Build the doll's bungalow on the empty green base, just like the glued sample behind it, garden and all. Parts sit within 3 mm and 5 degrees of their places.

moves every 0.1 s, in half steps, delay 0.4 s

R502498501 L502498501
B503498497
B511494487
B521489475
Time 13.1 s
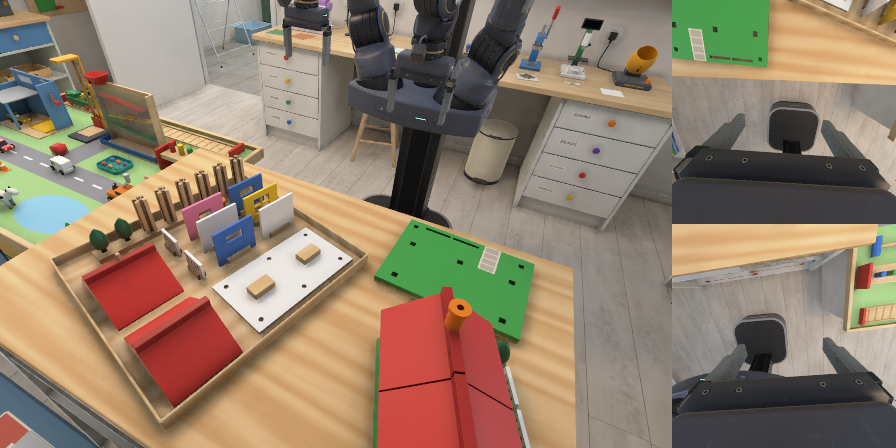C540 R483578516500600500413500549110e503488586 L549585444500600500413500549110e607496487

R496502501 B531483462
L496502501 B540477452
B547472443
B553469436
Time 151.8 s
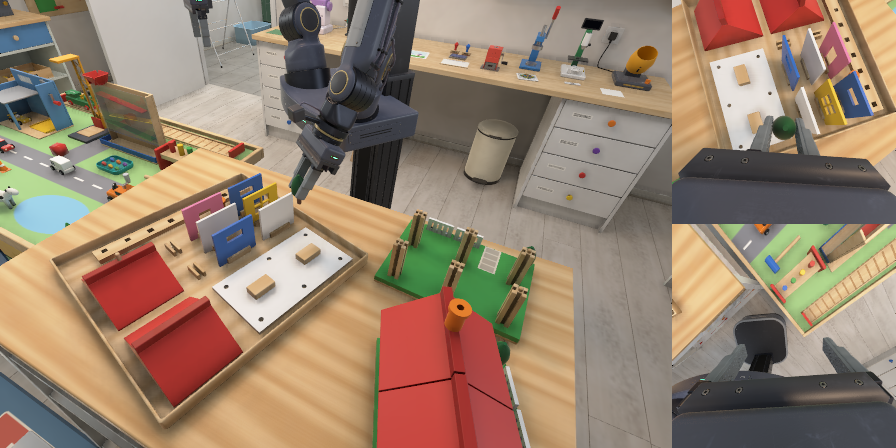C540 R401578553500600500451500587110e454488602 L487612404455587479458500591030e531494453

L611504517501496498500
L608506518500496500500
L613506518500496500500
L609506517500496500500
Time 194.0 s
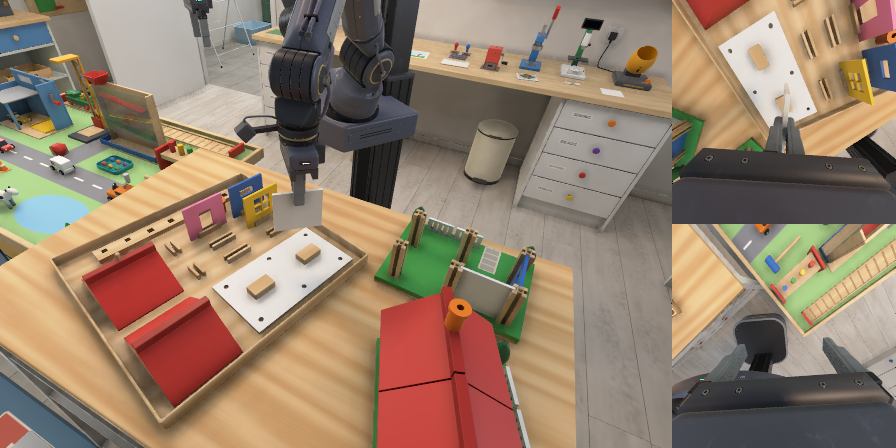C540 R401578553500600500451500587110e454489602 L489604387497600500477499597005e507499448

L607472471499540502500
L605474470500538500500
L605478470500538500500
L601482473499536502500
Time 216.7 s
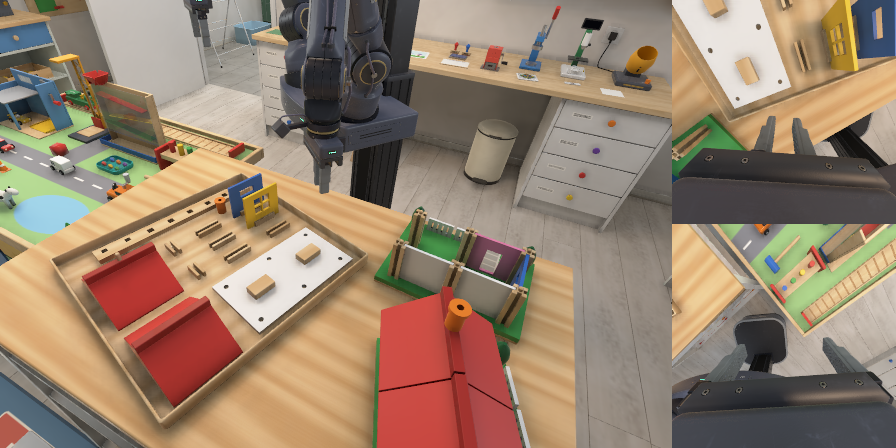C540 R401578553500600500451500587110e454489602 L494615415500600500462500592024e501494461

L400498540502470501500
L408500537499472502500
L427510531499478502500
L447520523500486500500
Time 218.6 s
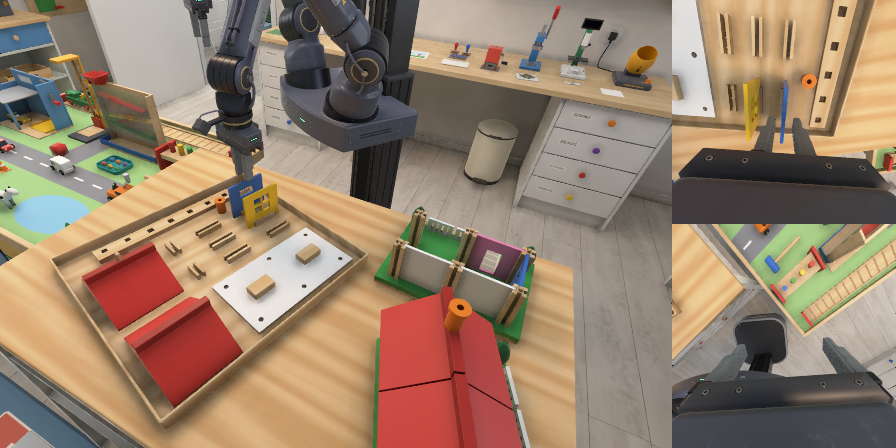C540 R401578553500600500451500587110e454489602 L451621432500600500427500568024e470504480

L501512498
L501524498498498499500
L502532501
L502532501
L502526501
L503518499
L502510501
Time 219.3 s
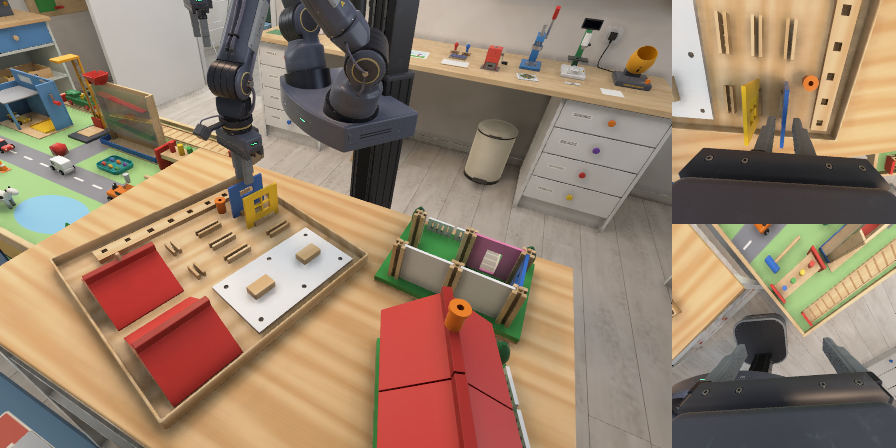C540 R401578553500600500451500587110e454489602 L451624432500600499426501568024e469505479

hold
hold
hold
L502498501500498500476
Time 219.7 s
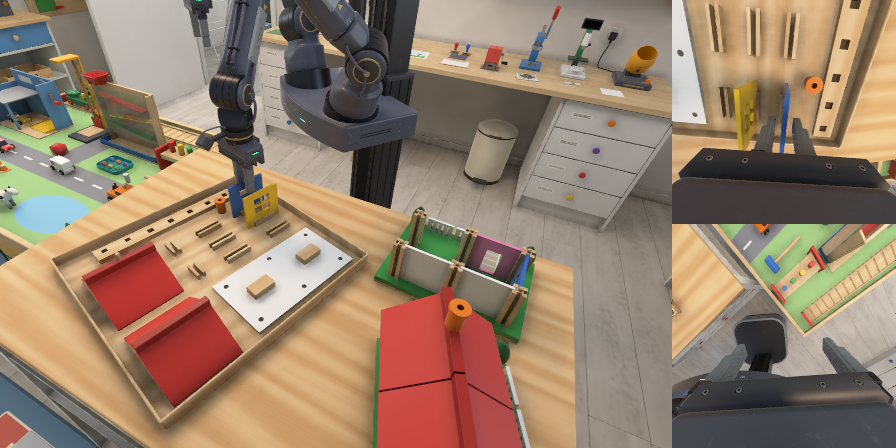C540 R401578553500600500451500587110e454489602 L451630432500600499426501567024e466508477

hold
hold
hold
hold
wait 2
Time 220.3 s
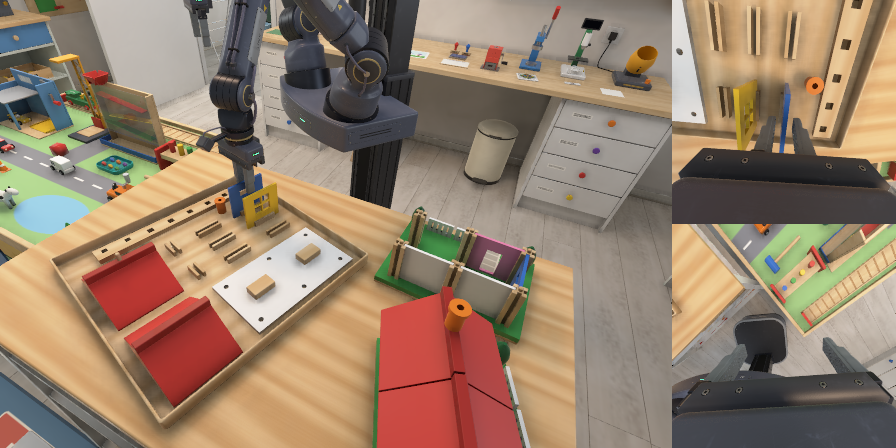C540 R401578553500600500451500587110e454489602 L451630432500600499426501567024e466509477

hold
hold
hold
L502480501
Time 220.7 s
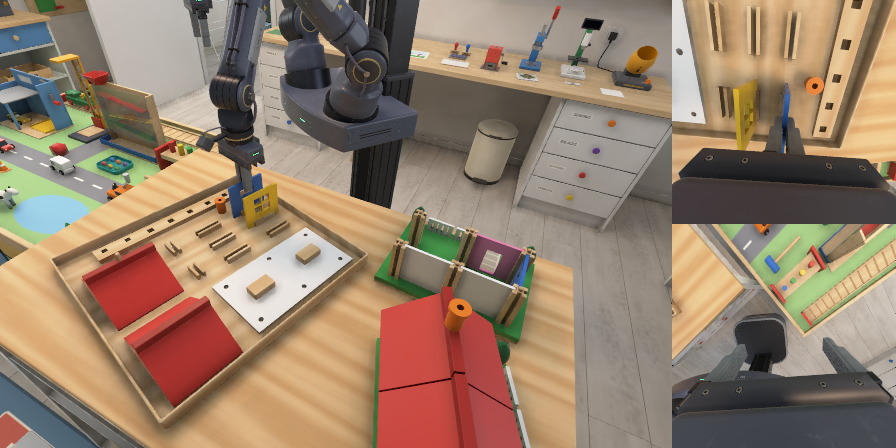C540 R401578553500600500451500587110e454489602 L451630432500600499426501567005e466509477

L504458499
L512434496
L522420491
L536412483499498502500
L553412477499496502500e560456518
L571430469500496500500
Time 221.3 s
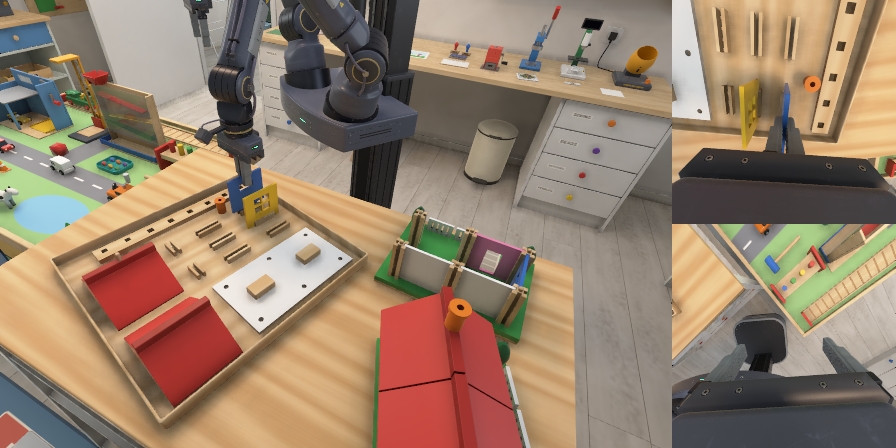C540 R401578553500600500451500587110e454489602 L451624431500600499426501567005e468506478

L584448463500494500500
L594468458500494500500
L599480455498494499500
L602486454498494499500
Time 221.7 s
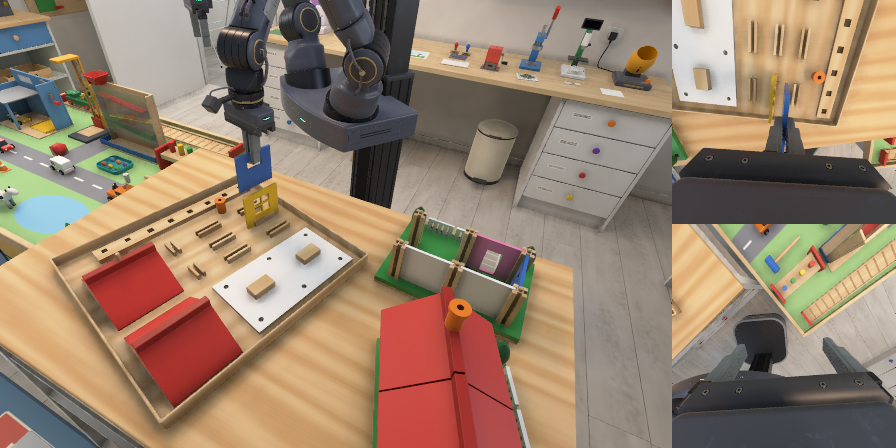C540 R401578553500600500451500587110e454489602 L460606427499600499424500566005e480496483

L600486454498494499500
L600484454498494499500e541494470
L602484454498494499500e540496472
L601484456497492501500e541498468
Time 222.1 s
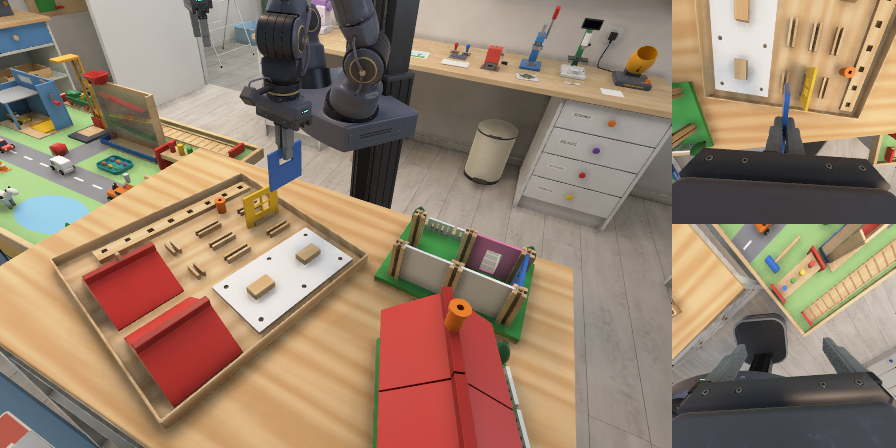C540 R401578553500600500451500587110e454488602 L480600418499600499422500562005e493491478

L601486456499492502500e542500466
L599486455500494500500
L600486454498494499500
L599484455498494499500
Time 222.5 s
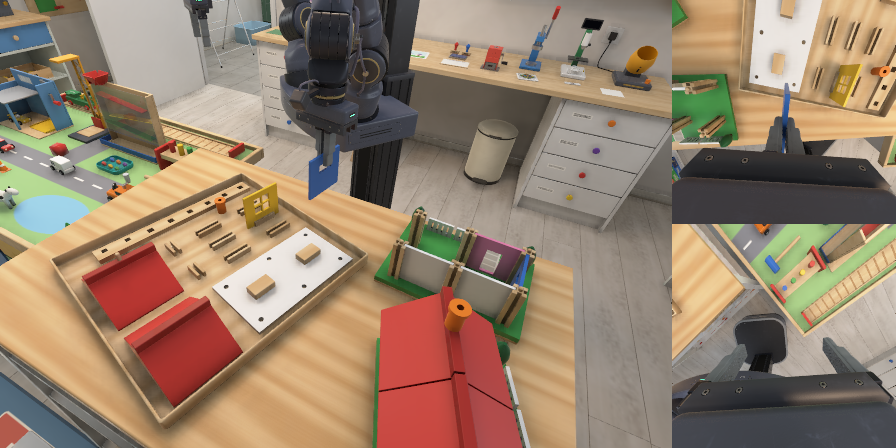C540 R401578553500600500451500587110e454488602 L501596408499600498419500559005e503489472

L599484457497494501500
L594488460497494501500
L584494463498494499500
L561512473
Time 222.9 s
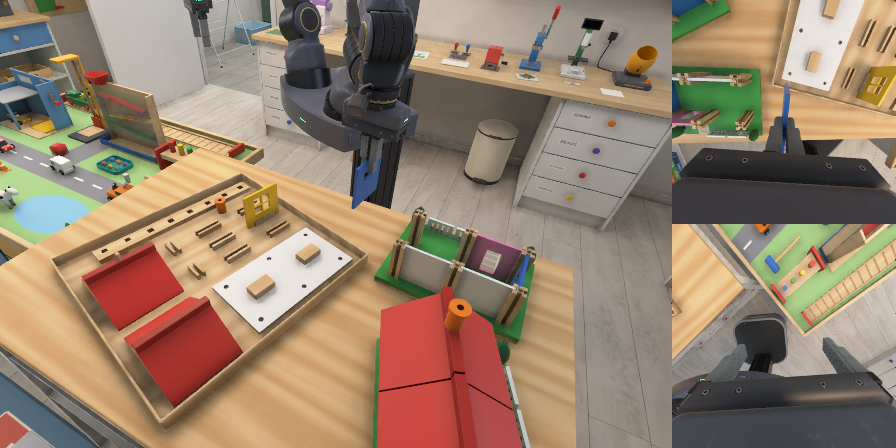C540 R401578553500600500451500587110e454488602 L522594399498600497416500554005e512490464

L538532484500498500500
L517536494
L506526500
L501514503
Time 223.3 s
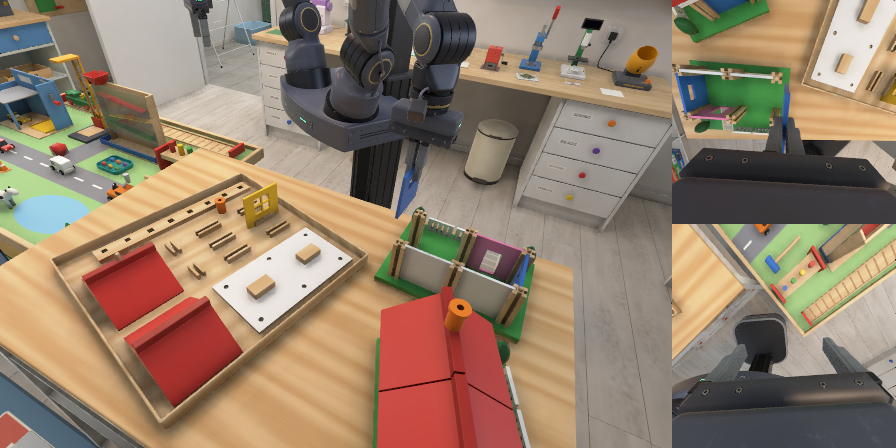C540 R401578553500600500451500587110e454488602 L541592390498600496414500551005e516493455

L501504504
hold
hold
hold
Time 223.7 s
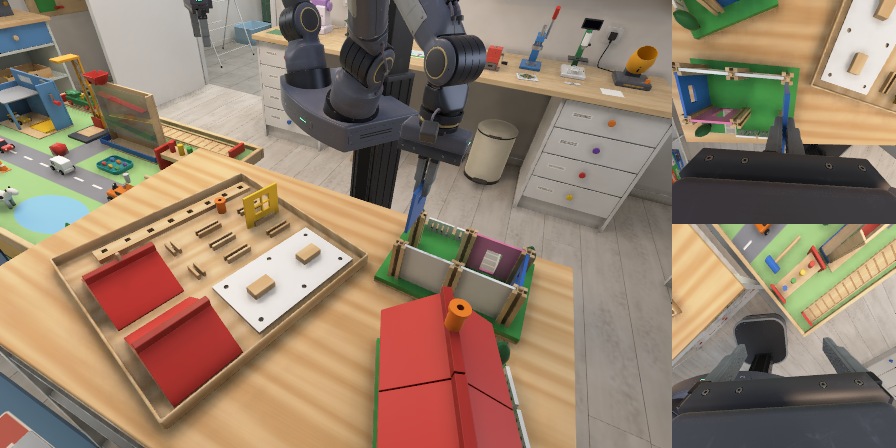C540 R401578553500600500451500587110e454488602 L544599388498600496414500551005e515497448

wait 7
L499504504
L499510504
L501514504
L501512503e493508491
L500510500e492508493
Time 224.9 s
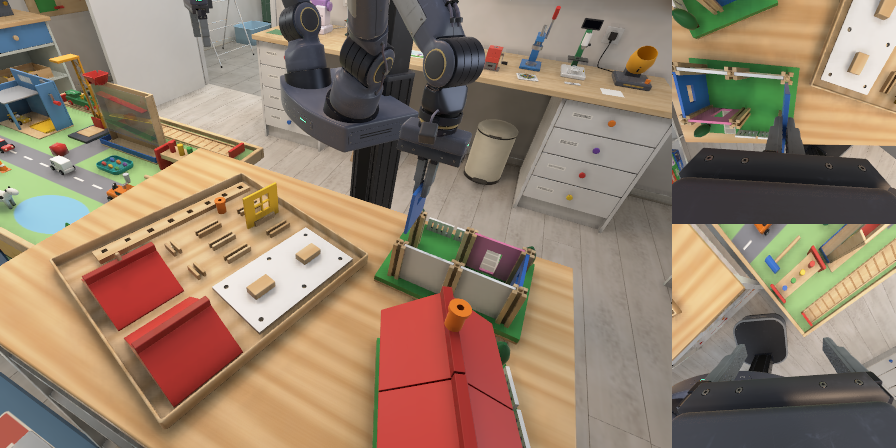C540 R401578553500600500451500587110e454488602 L544599389498600496414500550005e515497448

L500508500e494506493
L501504503
L502504505
L502504505
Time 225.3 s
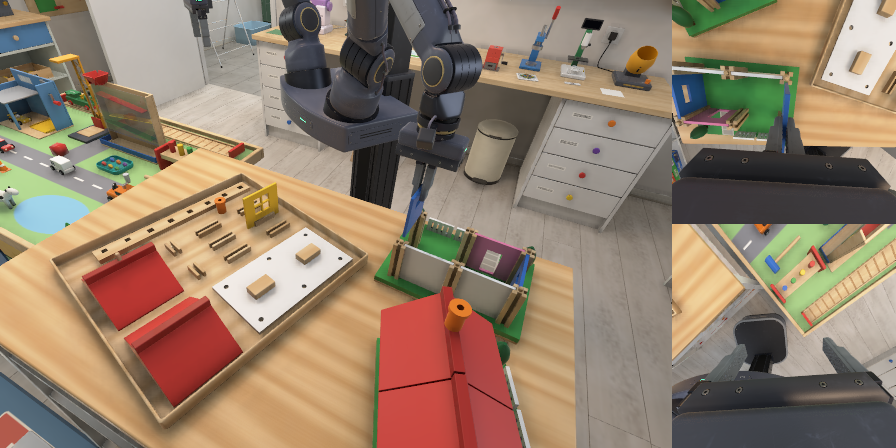C540 R401578553500600500451500587110e454488602 L544602389498600496414500550005e514498447

L503504503503500499500
L500504500505500498500
L499506497506500496500
L499504497
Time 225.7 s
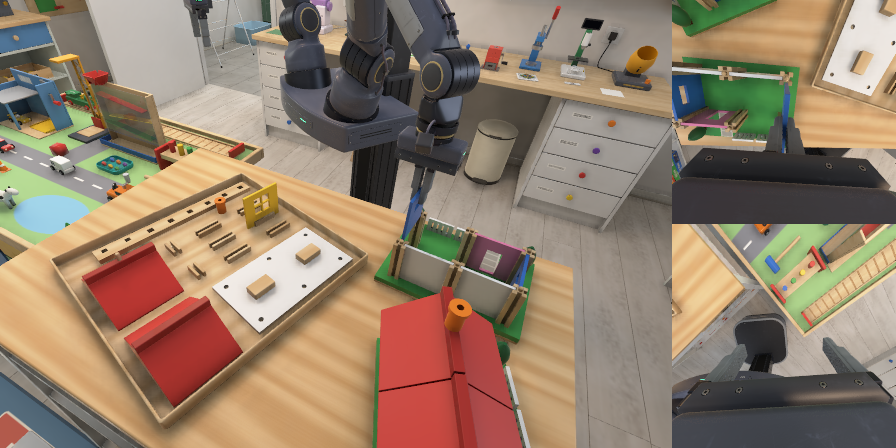C540 R401578553500600500451500587110e454489602 L544604389498600496414500550005e513499446

hold
hold
hold
L501516503
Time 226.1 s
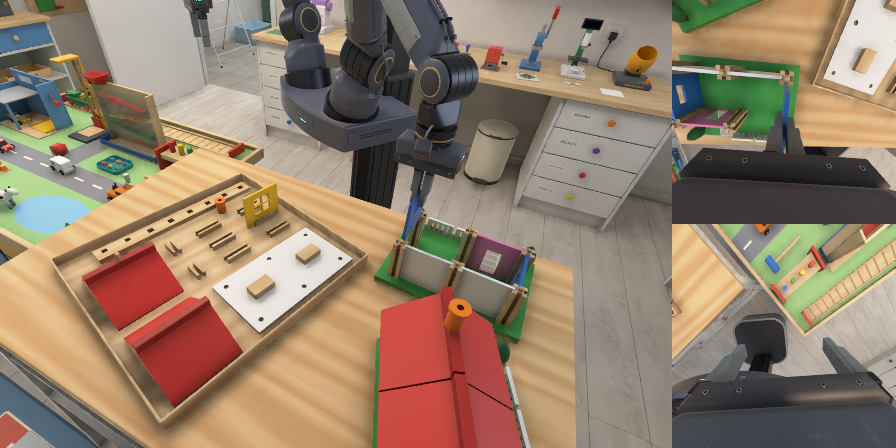C540 R401578553500600500451500587110e454489602 L544605389500600499414500551005e511501444

L501536503
L501556503
L502564501
L502564501
L501554503
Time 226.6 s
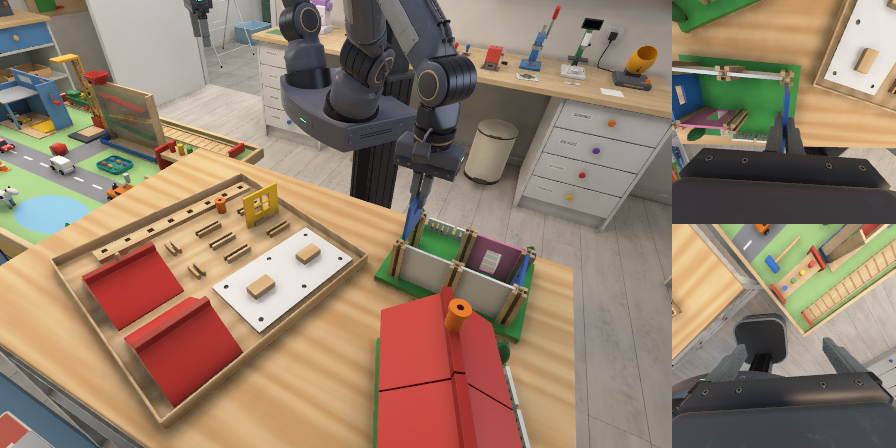C540 R401578553500600500451500587110e454489602 L544606388500600500414500551005e511502443

L501538503
L501526503e493518485
L499512502
hold
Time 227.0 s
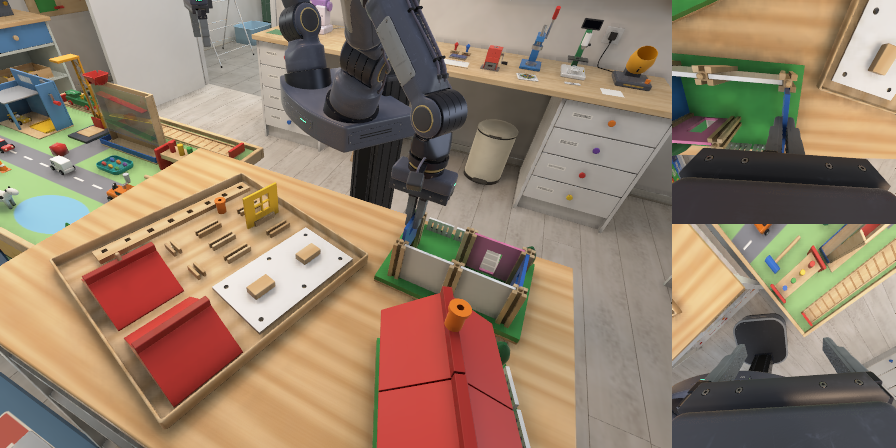C540 R401578553500600500451500587110e454489602 L544620388500600500414500550005e510508435

hold
L499500502500500500519
hold
hold
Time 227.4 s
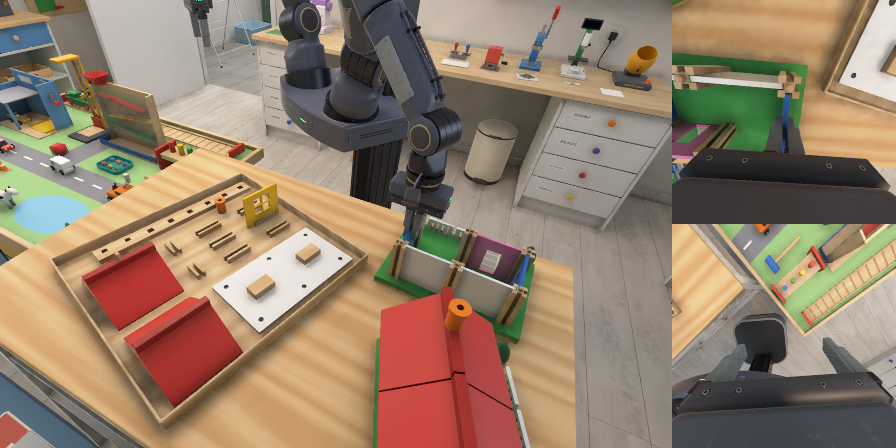C540 R401578553500600500451500587110e454489602 L544626388500600499414500550005e510512432

hold
hold
L501498503
hold
hold
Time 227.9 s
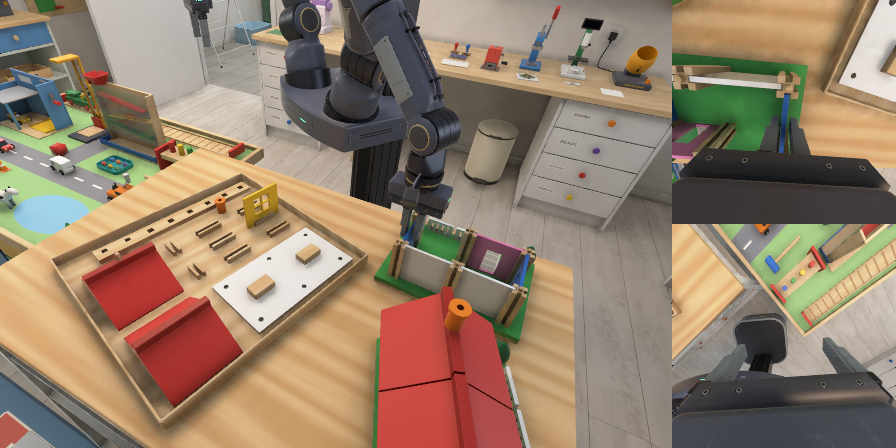C540 R401578553500600500451500587110e454489602 L544626388500600499414501550022e509512432

L501480503
L499460504
L484446509
L467446515500502500500
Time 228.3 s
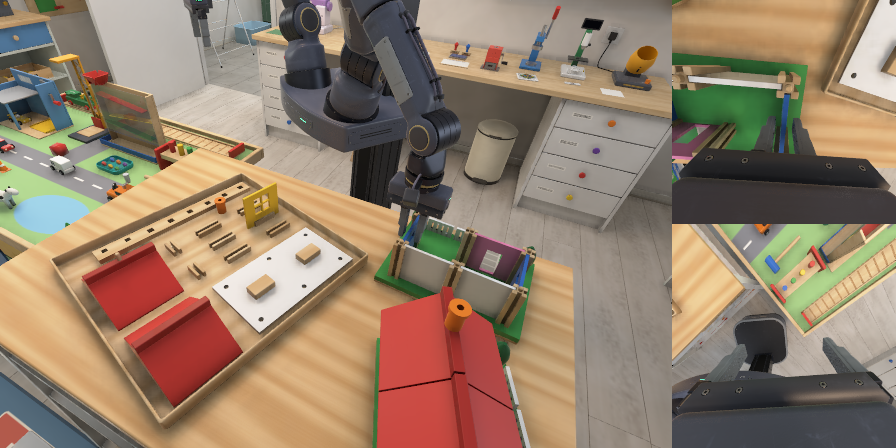C540 R401578553500600500451500587110e454489602 L544626388500600499414500550024e509512432

L437462528500506500500
L414486537500508500500
L401498543502508501500e461478543
L399500544502508501500e458482544
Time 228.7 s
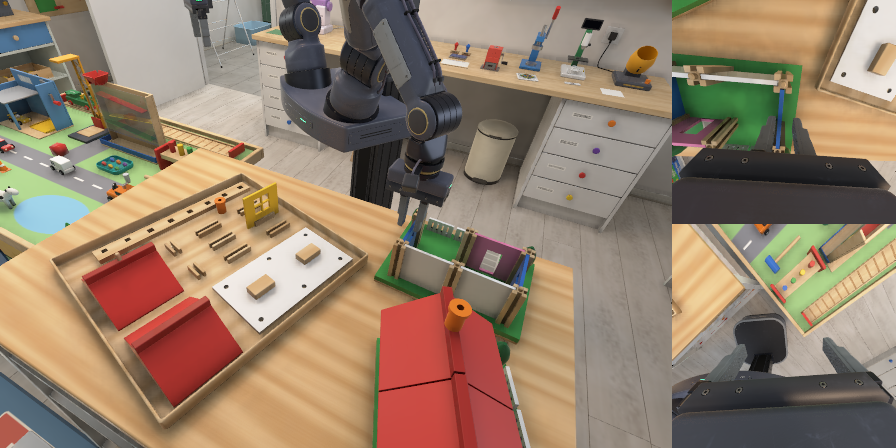C540 R401578553500600500451500587110e454489602 L541618389500600499414500551024e509508436

L403498543500506500500e461484543
L401498543500508500500e462486546
L401498543500508500500e461490543
L401500543500508500500e459494542
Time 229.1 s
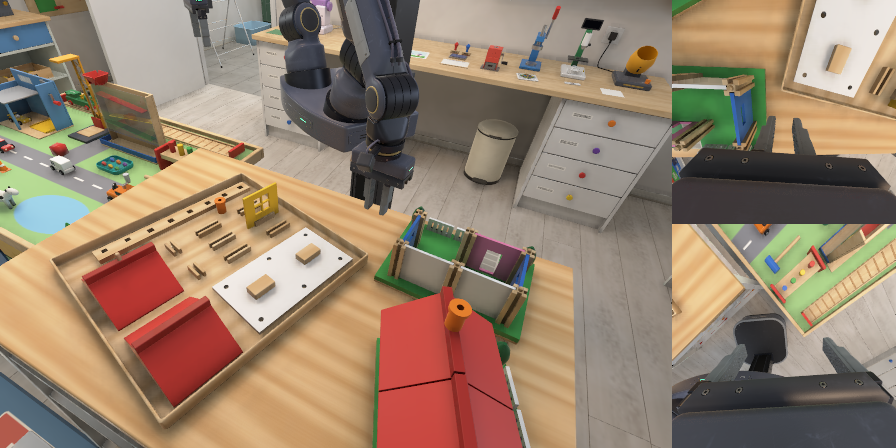C540 R401578553500600500451500587110e454489602 L523615397500600500417500555024e503501447

L401500543499508502500e457498542
L403500543501508503500
L399498544502508501500
L402498541500506500500
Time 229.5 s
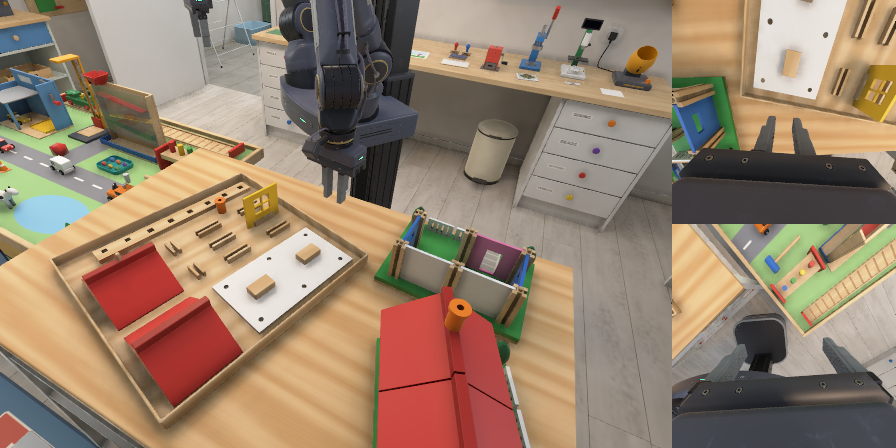C540 R401578553500600500451500587110e454489602 L501615406501600499420501560024e495498456

L406500540500506500500
L419500536499506502500
L437510528499506502500
L455520520
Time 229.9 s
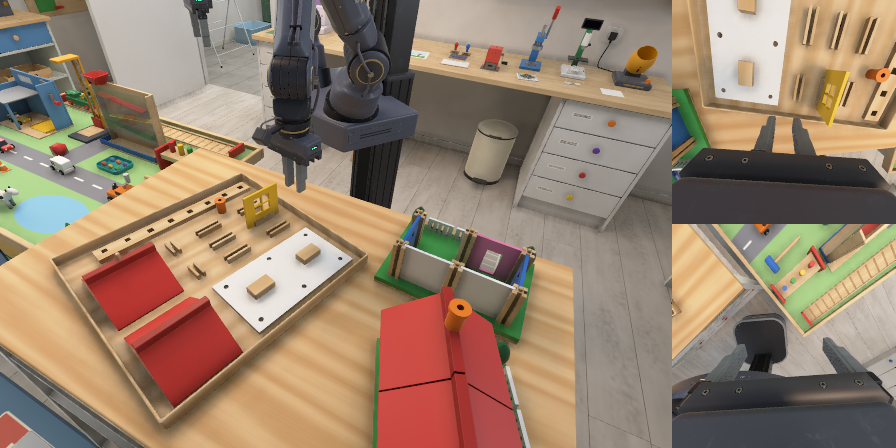C540 R401578553500600500451500587110e454488602 L480615415500600500423500564024e486498466

L475524510
L490522503
L500514500
L502504501e494506500
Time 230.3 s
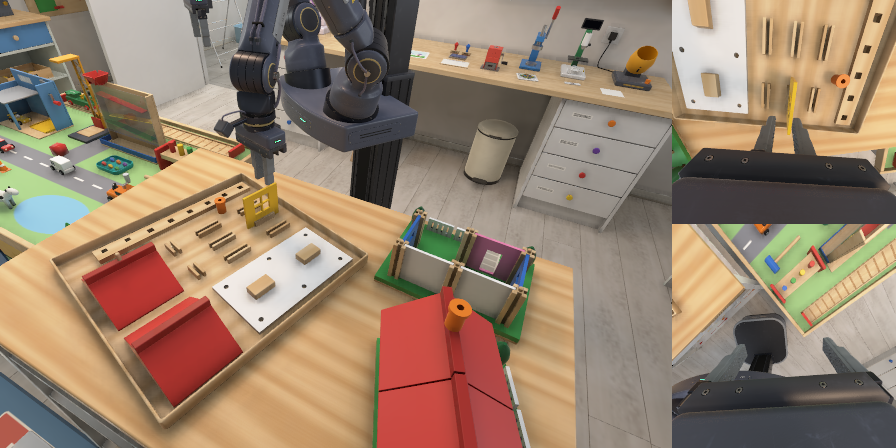C540 R401578553500600500451500587110e454488602 L464617422500600499426501567024e478500473

Le495502502
hold
hold
hold
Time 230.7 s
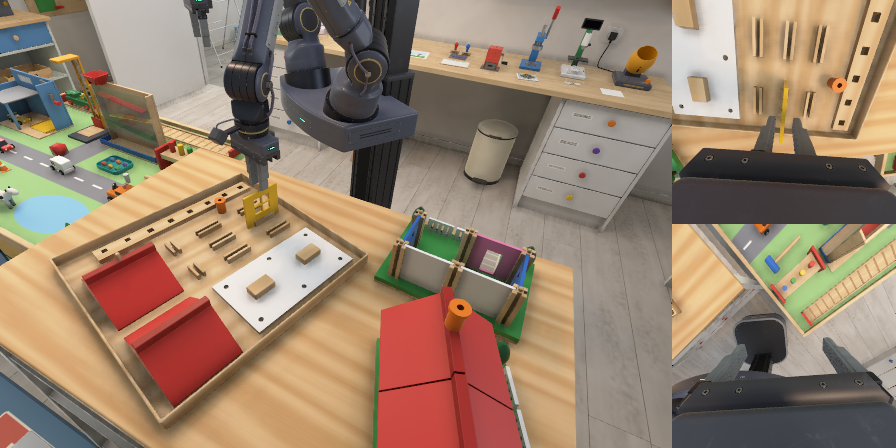C540 R401578553500600500451500587110e454488602 L461621422500600500426500567024e475503472

hold
hold
L502498501
hold
L503498499
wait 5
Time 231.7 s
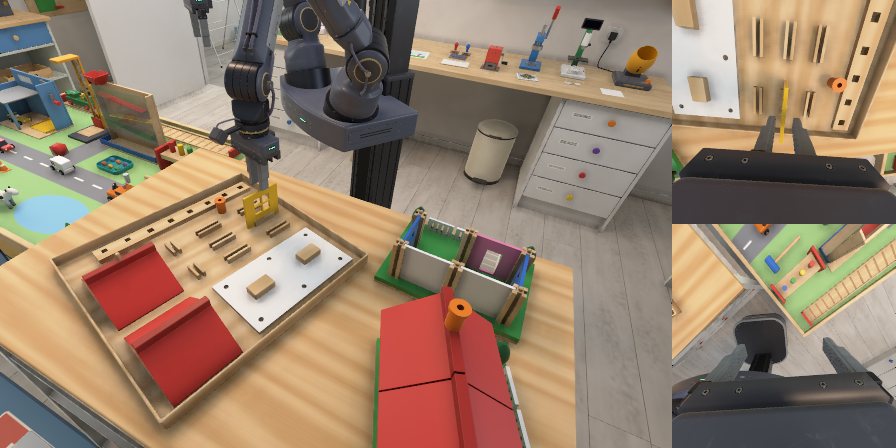C540 R401578553500600500451500587110e454488602 L461621422500600499426500567024e474503472

hold
L502512501
L502526501
L502534501
L502534501502502501500
L502528501
L502518501500500500500
L502510501
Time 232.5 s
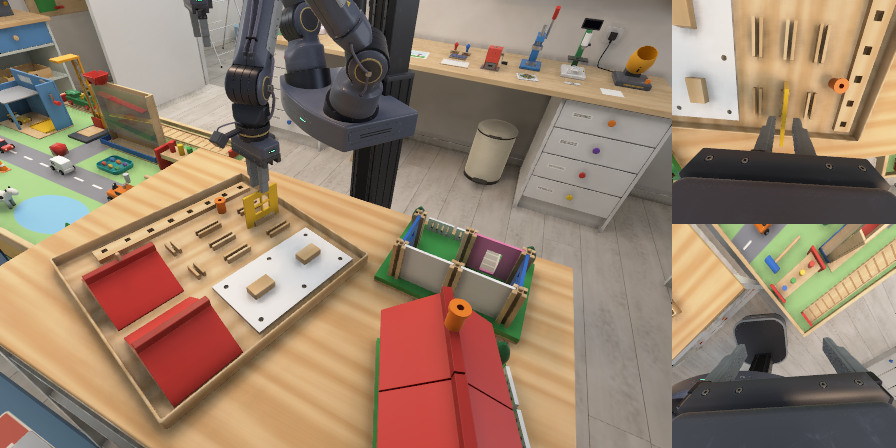C540 R401578553500600500451500587110e454488602 L461623422500600499426500567024e473504471

hold
L502498501
hold
L502498501500500500476
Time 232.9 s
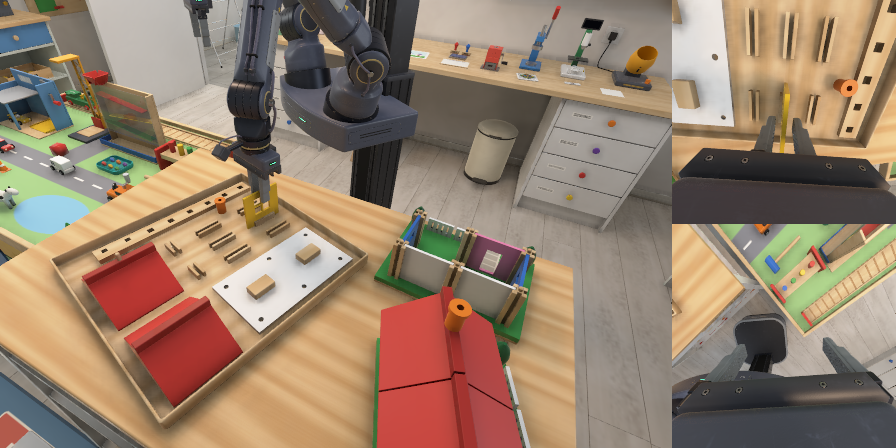C540 R401578553500600500451500587110e454488602 L461629422500600500427500568024e471507467

hold
hold
hold
hold
hold
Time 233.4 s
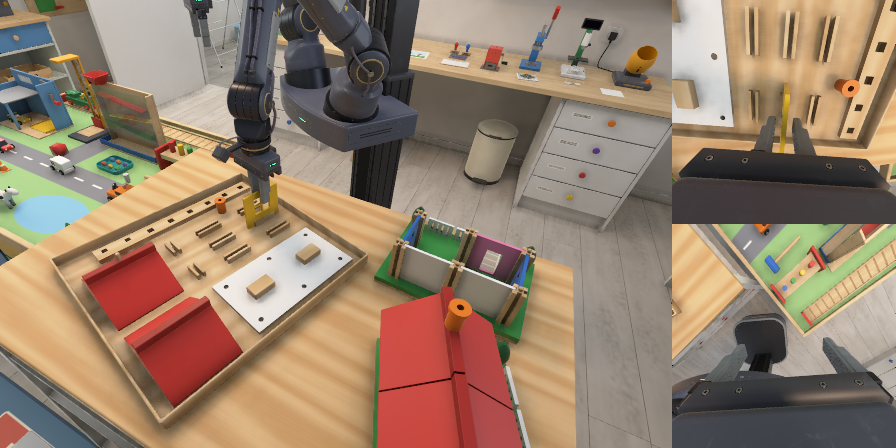C540 R401578553500600500451500587110e454488602 L461630422500600500427500568024e471508467

hold
hold
L502480501
L504458499
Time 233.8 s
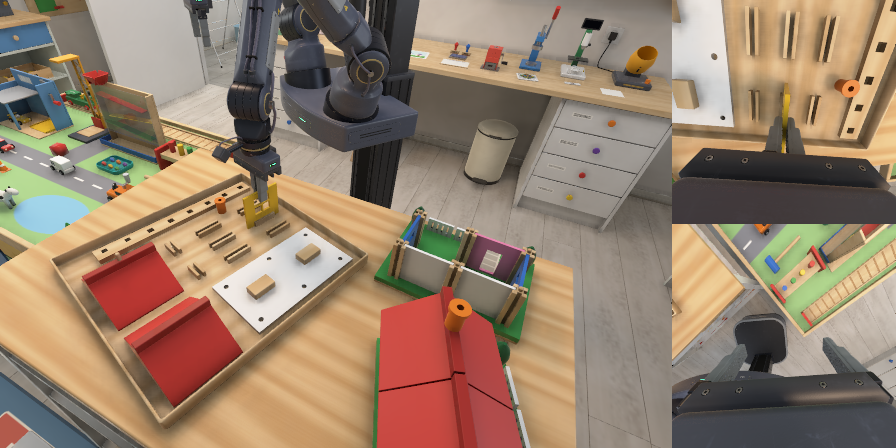C540 R401578553500600500451500587110e454488602 L461630422500600500427500568005e471508467

L518440496500506500500e529468526
L539434491500514500500e544462518
L566444484500526500500
L590456475499534502500
L602466471499538502500
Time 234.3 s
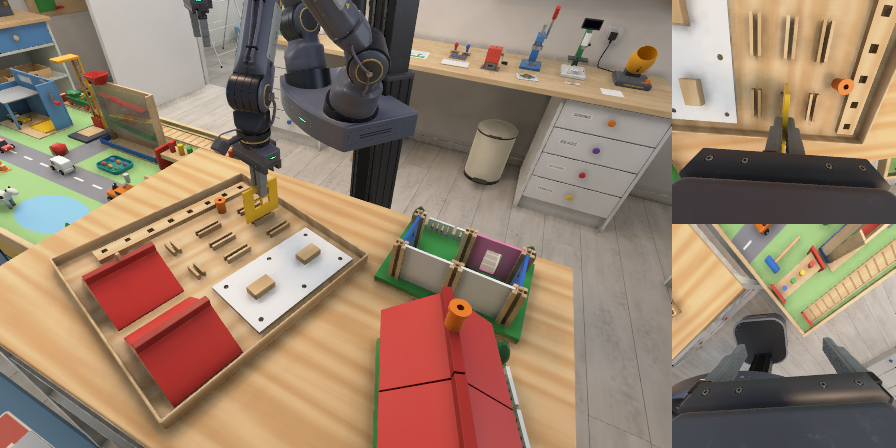C540 R401578553500600500451500587110e454488602 L462624422500600500427500568005e473505469

L602468471500538500500
L600468473500538500500
L600468473500536500500
L600468473498536499500e576486491
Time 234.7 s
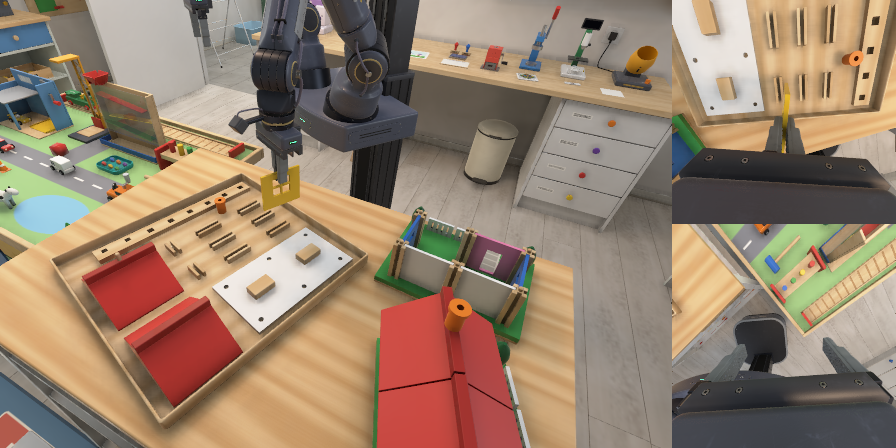C540 R401578553500600500451500587110e454489602 L477613418499600500442499582005e486496469

L600468473498538499500e572490496
L600466473500538500500e573492497
L602466471499538502500e569496498
L600468471499538502500
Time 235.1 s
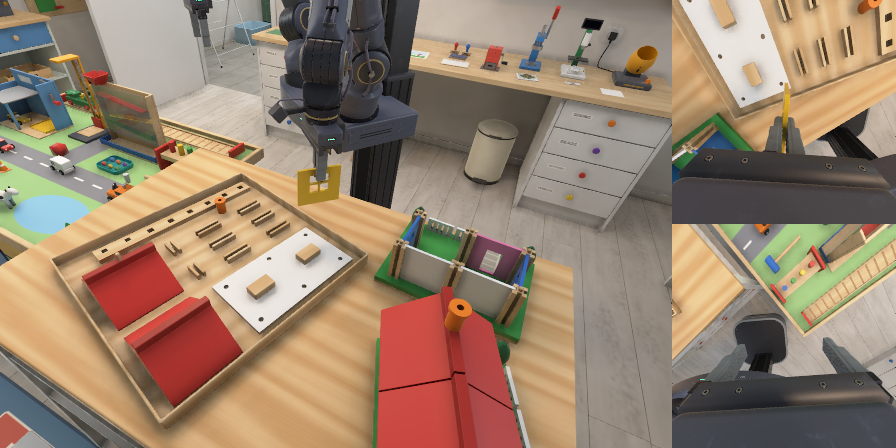C540 R401578553500600500451500587110e454489602 L498606411498600500467499594005e506491464

L600470473500538500500
L600472473498538499500
L601474473497538501500
L601478473499538502500
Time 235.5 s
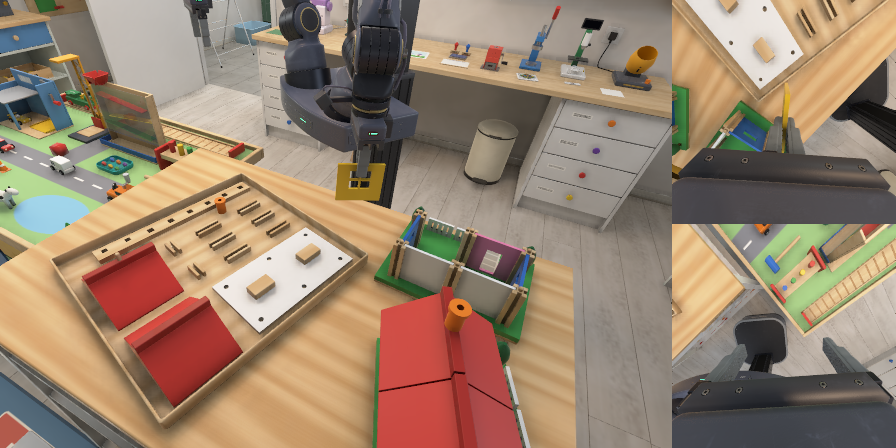C540 R401578553500600500451500587110e454488602 L520600405497600500495500600005e521489464

L600482473500538500500
L594484475500538500500
L583490477500534500500
L563512485500524500500
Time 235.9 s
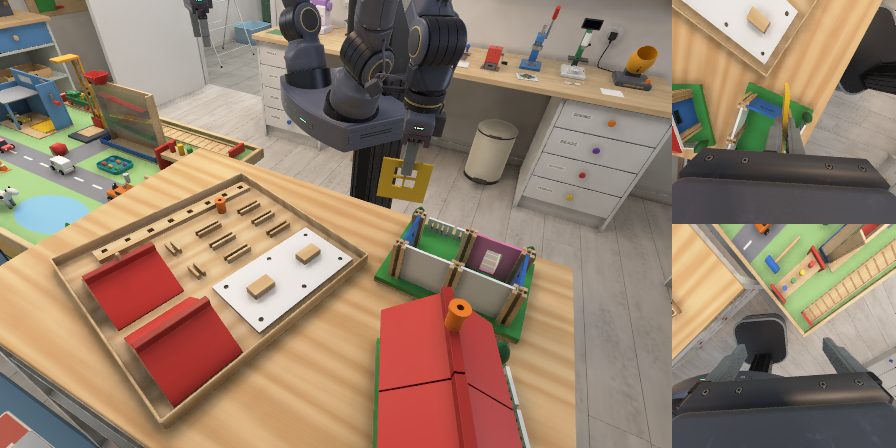C540 R401578553500600500451500587110e454489602 L541594399496600501522500597005e527490462

L538532490500514500500
L518536496
L506528502
L501514504
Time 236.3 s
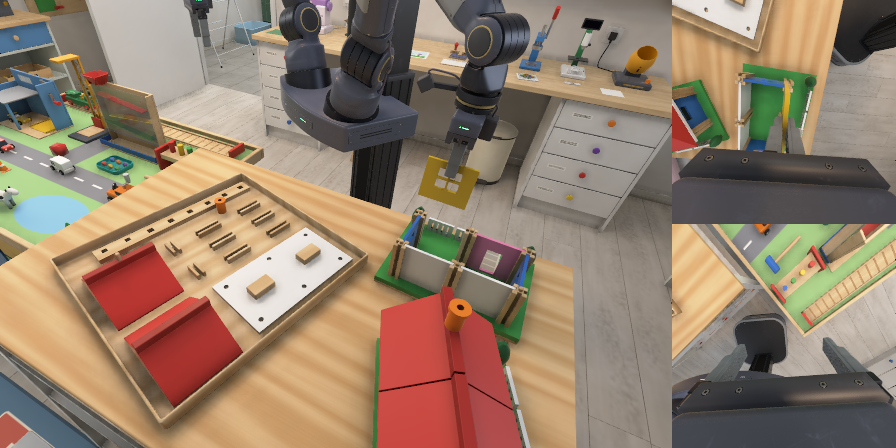C540 R401578553500600500451500587110e454489602 L560592394496600502546500589005e525495452

hold
L501498503
hold
hold
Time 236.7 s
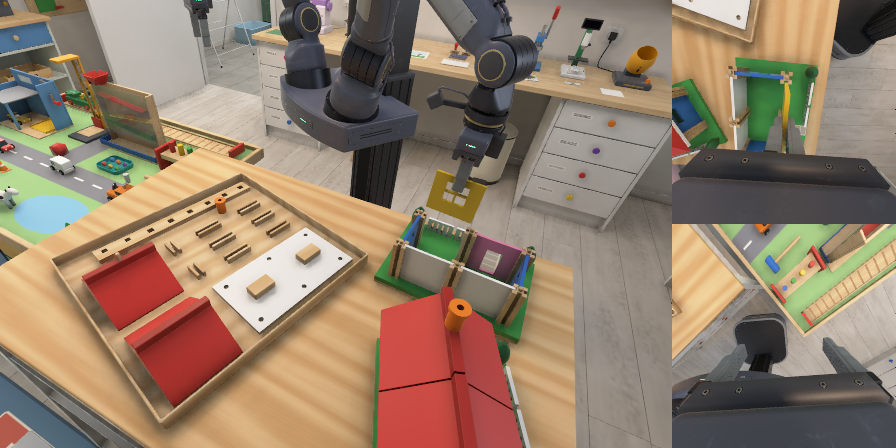C540 R401578553500600500451500587110e454489602 L563599393496600502550500587005e525499445

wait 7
L499506502499502502500
L499514502
L501516503
L499514502
L499510502
L499508502
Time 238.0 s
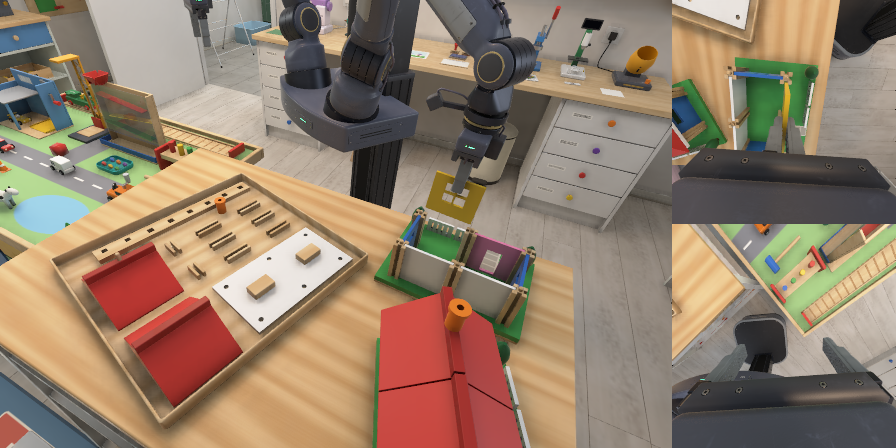C540 R401578553500600500451500587110e454489602 L563599393496600502550500586005e525499445

L501504503
L504504501
L504504501498500499500e493504495
L502504501497500497500
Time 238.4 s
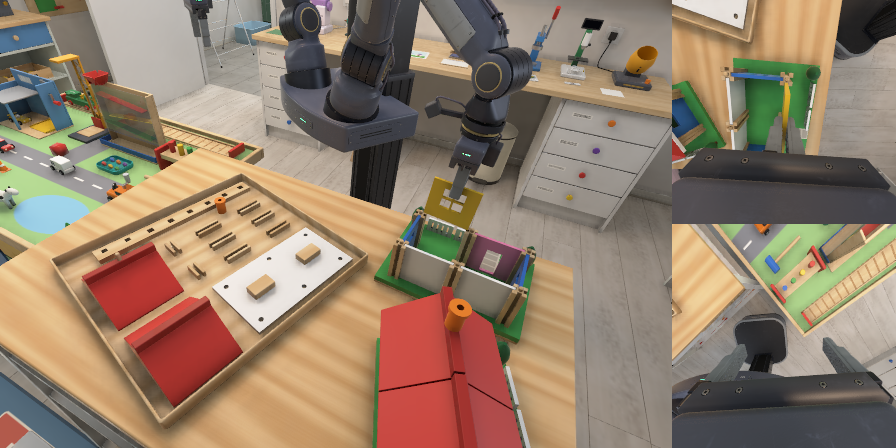C540 R401578553500600500451500587110e454489602 L563603393496600502551500586005e525501443

L499504504496500494500
L496506505496500494500
hold
hold
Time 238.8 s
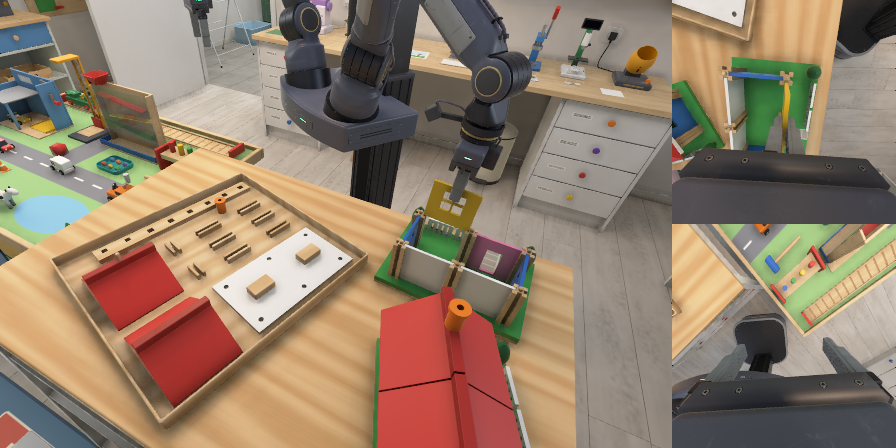C540 R401578553500600500451500587110e454489602 L563604393496600502551501586005e524502442

hold
L501516503
L501536503501500498500
L501556503e507524470
